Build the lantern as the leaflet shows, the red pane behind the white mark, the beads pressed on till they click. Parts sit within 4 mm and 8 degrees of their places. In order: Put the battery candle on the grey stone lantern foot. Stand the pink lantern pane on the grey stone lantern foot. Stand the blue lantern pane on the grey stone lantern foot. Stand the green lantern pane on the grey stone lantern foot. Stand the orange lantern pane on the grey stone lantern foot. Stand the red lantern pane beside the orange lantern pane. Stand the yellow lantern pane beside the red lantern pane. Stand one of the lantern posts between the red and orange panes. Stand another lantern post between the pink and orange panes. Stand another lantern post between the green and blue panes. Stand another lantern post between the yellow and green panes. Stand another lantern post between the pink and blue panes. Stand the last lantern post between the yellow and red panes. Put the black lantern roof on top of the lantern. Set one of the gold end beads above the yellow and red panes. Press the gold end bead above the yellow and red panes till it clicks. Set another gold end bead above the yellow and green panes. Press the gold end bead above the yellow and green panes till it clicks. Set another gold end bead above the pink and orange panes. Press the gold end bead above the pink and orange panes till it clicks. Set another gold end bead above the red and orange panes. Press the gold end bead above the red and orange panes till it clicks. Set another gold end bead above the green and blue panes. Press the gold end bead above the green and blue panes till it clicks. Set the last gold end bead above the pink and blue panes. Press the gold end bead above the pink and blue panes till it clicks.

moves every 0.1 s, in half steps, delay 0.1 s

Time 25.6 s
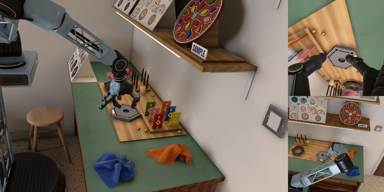C526 R495647528520594528402518510052t500461676i530625657m500536678r470625657e402520454

R520506600496484503500
R522508600497486505500
R522508598495488505500
R522510600495490507500
R522512600494492509500
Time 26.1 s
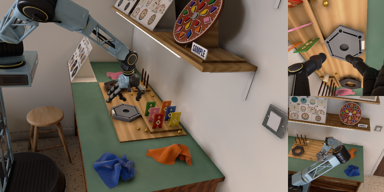C526 R499648551514595527401515498052t500461676i530625657m500536678r470625657e417522465

R524516597492494512500
R524516597492498512500
R524516599493500514500
R524512597492500512500e565540579
R524508597494500509500e560544576
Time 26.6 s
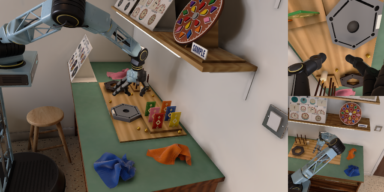C526 R505652576502598521400504493052t500461676i530625657m500537678r470625657e436529485

R522506598495500507500
R522502600497500505500
R522500600
R522498598
R522496598
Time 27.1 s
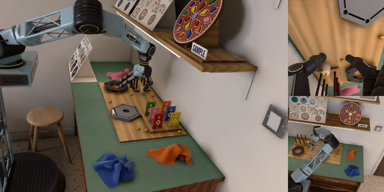C526 R511653603496598517400497493052t500461676i530625657m500537678r470625657e450539509

R518496580500500500500
R509498545
hold
hold
hold
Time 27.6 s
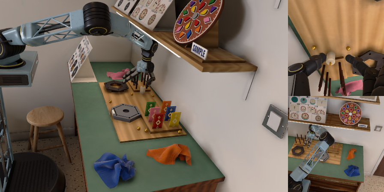C526 R514653616495598517400496493052t500461676i530625657m500537678r470625657e453541518

R506500529
R513498556
R515498566
R502502502500500500500
hold
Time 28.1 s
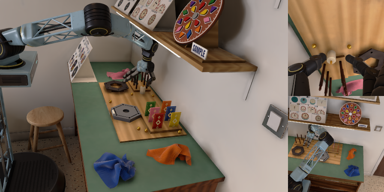C526 R515653619495598517400496493052t500461676i530625657m500537678r470625657e454543521

hold
hold
hold
R500500502
R500500500e504516491
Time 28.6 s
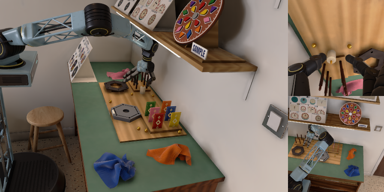C526 R515653619495598517400496493052t500461676i530625657m500537678r470625657e454543521

Re508534478
Re510546469
R502500498e511548471
Re511552475
Re509552476
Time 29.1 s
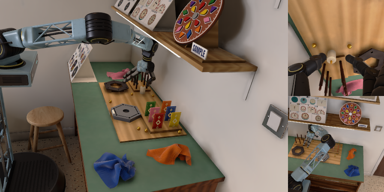C526 R515653619495598517400496493052t500461676i530625657m500537678r470625657e456553515

Re510556478
Re508554480
Re509558484
Re507560484
R500500502e505558487
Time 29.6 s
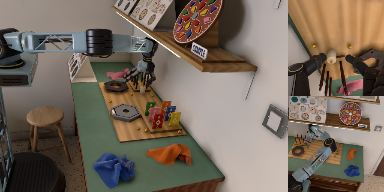C526 R515653619495598517400496493052t500461676i530625657m500537678r470625657e458564510

R500500502e507562493
R499498504e505562493
R498500502e503560493
Re501544496
hold
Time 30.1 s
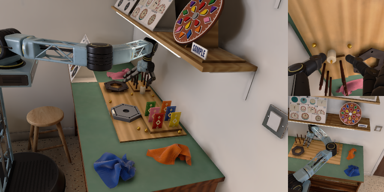C526 R515653619495598517400496493052t500461676i530625657m500537678r470625657e459580508

hold
hold
R502504518496490499500
R505506536493480497500
R506510550491476498500
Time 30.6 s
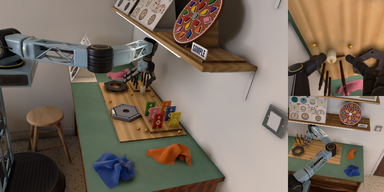C526 R515654623494599515401496486052t500461676i530625657m500537678r470625657e460582512

R506508548491476498500
R507508544491476498500
R507510544491476498500e507502564
R504520528493484497500e504512542
R500530512
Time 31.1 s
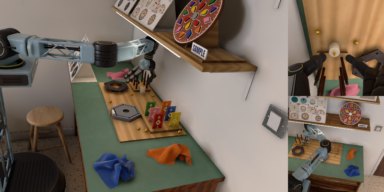C526 R517656633494600507405496468052t500461676i530625657m500537678r470625657e463582526

R500540500
R500544500t500501500m500499500
R500540500t500505500m500495500
R500528500
R500518498t500505500m500495500
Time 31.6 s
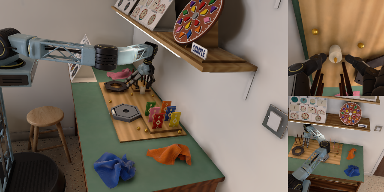C526 R517667633494600506406497467045t500464676i530625657m500533678r470625657e463587529

R500510500t500505500m500496500
Rt500505500m500496500
R500500500t500504500m500496500
Rt500504500m500496500
Rt500499500m500496500
R502500498t500507498i500497502m500490497r500497502
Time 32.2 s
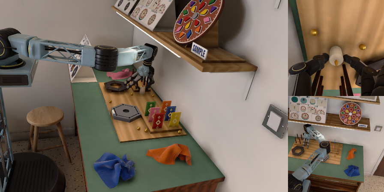C526 R517668633494600506406497467035t500470676i530625657m500528678r470625657e463588529

R502494498t500514495i500493506m500478492r500493506
R500482498t500522492i500493506m500470487r500493506
R496470491i500492506m500471488r500492506
R490462471502500502500i500492506m500470488r500492506
R484466442i500492506r500492506
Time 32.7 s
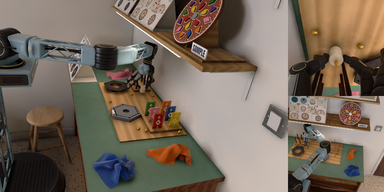C526 R516664632495600506406497467031t500471675i530616664m500526677r470616664e463586528

R474474413505500503500i500492505r500492505e487494405
R467482398505500503500i500492505r500492505e476498382
R465490389507500503500i500492505r500492505e472504379
R465496387507500505500i500492505r500492505e463510377
R464494385507500505500i500492504r500492504e457508380
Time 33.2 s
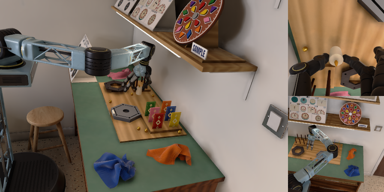C526 R509659606493599511405497467031t500471675i530603673m500526677r470603673e456584497

R465496385507500505500e452510385
R463496387507500505500
R463494387507500505500i500497501r500497501
R462496383507500505500e436510393
R463496385507498505500e431512400
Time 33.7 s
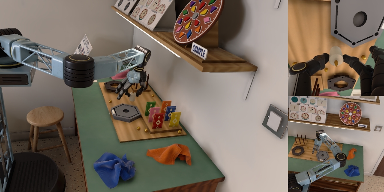C526 R499658577491598518405497467031t500471675i530595676m500526677r470596676e442586468

R465498389507500505500e428514406
R470502402505500503500e436512423
R476508419503500504500e445516440
R481514447503498504500e465514460
R493514473e480510480
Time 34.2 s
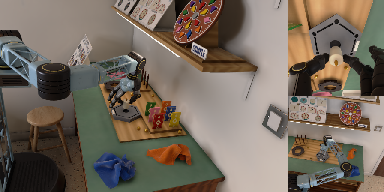C526 R492659556489597522406497467031t500471675i530595676m500526677r470595676e428589451

R496516491
hold
R500502498
hold
hold
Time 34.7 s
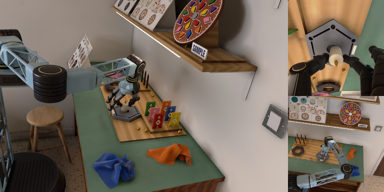C526 R492661553488597523406496467031t500471675i530595676m500526677r470595676e425591449

hold
R505500503
R507502507498500498500
R510502508
R509502506
R509502504
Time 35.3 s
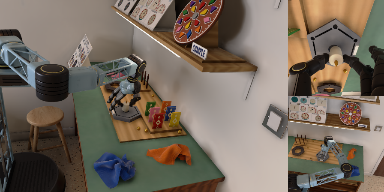C526 R493661554489597522406496467031t500471675i530595676m500526677r470595676e427590450

R505504503
R502508502
R500510500
R498510502493500497500
R497508505484500493500
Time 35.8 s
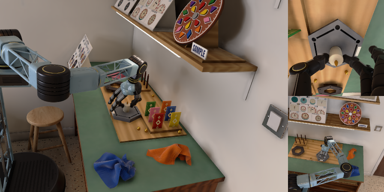C526 R494663555489597520406496467031t500471675i530595676m500526677r470595676e428591451

R498508509480500492500
R498510509480500494500
R497510507485500495500
R499510504489500496500e515494513
R498508502
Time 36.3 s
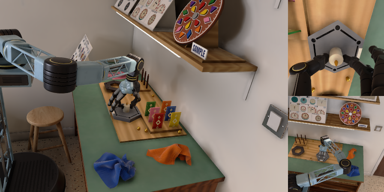C526 R493666556494600506406497467031t500471675i530595676m500526677r470595676e433584456

hold
hold
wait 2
Rt500514496m500479493
R500502500t500504499m500493498
Rt500499500m500500501
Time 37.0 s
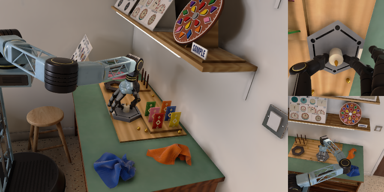C526 R494667556494600506406497467031t500471675i530595676m500526677r470595676e433585457

Rm500501500
Rt500499500
Rm500500499
R500498502t500497500m500502500
R498492500t500492500i500511494m500508500r500511494
